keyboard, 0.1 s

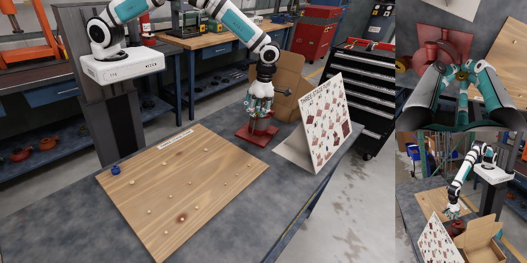R 259 464 782, -1 100 0, -99 0 -14, 23, tips 0 -18 147, 16 -10 146, 13 16 147, -6 20 147, -14 -11 146. Base. Camera 609, 1 59 81, 100 -1 0

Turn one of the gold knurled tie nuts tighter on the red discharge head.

-
